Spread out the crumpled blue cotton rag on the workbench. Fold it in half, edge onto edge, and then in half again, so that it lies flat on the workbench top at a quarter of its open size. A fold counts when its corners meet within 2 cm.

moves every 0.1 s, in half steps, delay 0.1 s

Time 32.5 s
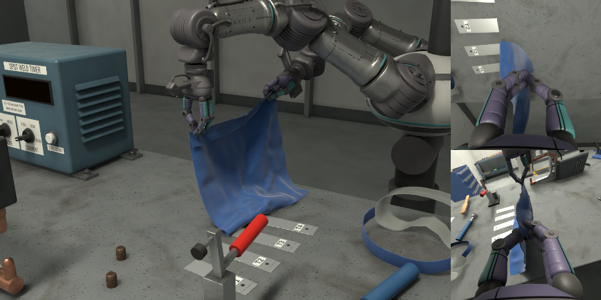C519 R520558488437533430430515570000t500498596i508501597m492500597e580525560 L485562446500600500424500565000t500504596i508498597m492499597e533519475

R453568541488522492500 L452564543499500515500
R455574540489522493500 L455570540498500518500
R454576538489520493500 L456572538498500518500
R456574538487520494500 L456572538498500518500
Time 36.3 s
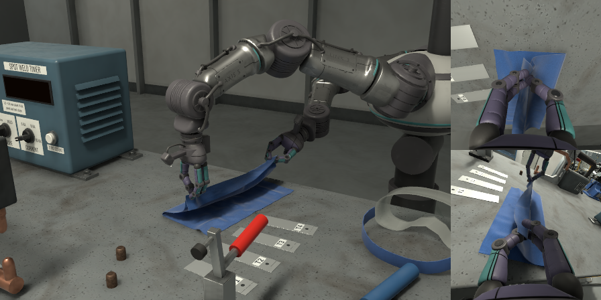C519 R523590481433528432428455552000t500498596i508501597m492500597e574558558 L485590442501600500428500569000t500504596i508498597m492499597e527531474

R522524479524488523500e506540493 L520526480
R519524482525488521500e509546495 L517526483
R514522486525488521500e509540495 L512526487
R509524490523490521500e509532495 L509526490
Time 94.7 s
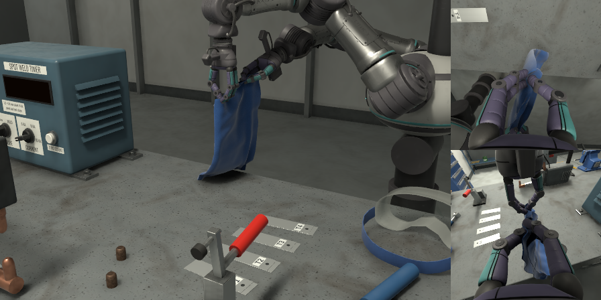C519 R513549489435537434429500570000t500501595i508502598m492510596e578528558 L501555477500600499416501554000t500508596i508498597m492498596e551508501

R541512466495488504500e498504501 L538512465
R537512467495488504500e491522505 L536512470
R529510474496492501500e491524505 L528508477
R519506482498496501500e493520503 L519504482
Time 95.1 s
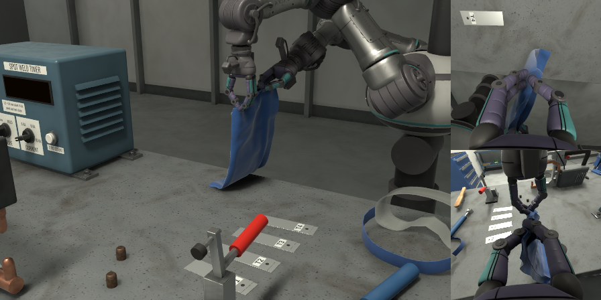C519 R520552483439534428423500564000t500501595i508502598m492510596e578530559 L508558470500600500415500553000t500508596i508498597m492498596e554506500

R510502492499498503500e496510501 L509502490
hold
L500500500
hold
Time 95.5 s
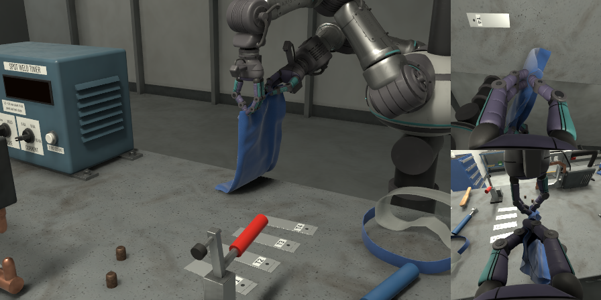C519 R523553480441533426422499563000t500501595i508502598m492510596e577533559 L510558468500600499415500553000t500508596i508498597m492498596e555505499

hold
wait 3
R510510492498498501500 L510510492
R521524482496494501500 L520524484
R527534475494492502500 L526534478503500501500
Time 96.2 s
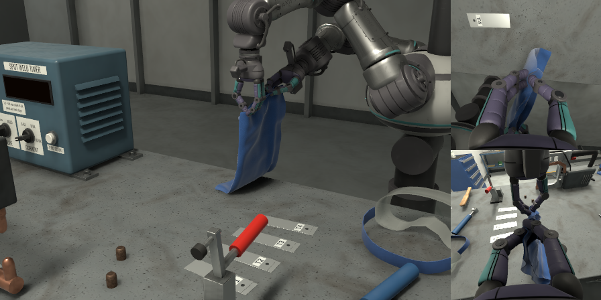C519 R524553480441532426422500562000t500501595i508502598m492510596e577534559 L511559467500600499415500553000t500508596i508498597m492498596e555505499

R532542471493490503500 L530542472
R534548470490490502500 L532548471
R531554474489492500500 L529552474
R526556478488492496500 L526556478
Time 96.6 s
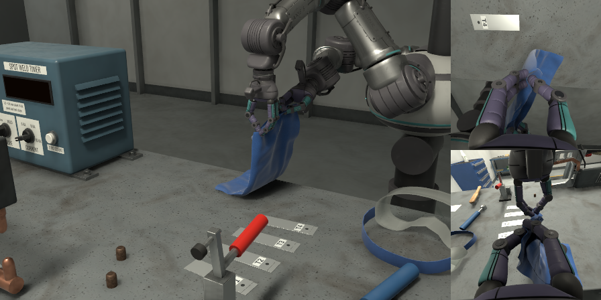C519 R531564473446526420417502556000t500501595i508502598m492510596e574552559 L518570461500600501415499553000t500508596i508498597m492498596e554504495

R525558480489492493500 L523558481
R520556486491496493500 L519554487
R515552490491498493500 L515550490
R511540494493500494500 L510540492
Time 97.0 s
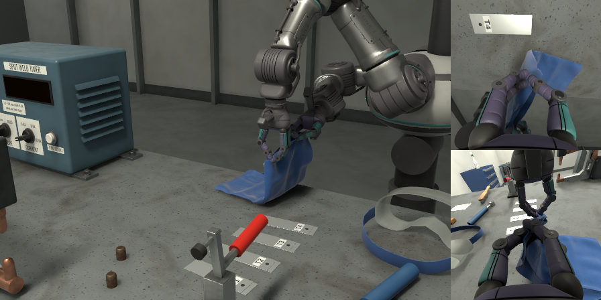C519 R535575469450522416415510552000t500501595i508502598m492510596e575564558 L522580457500600501415499553000t500508596i508498597m492498596e551504491

R507526495497500497500 L505528496
R504514499 L504514499
hold
hold
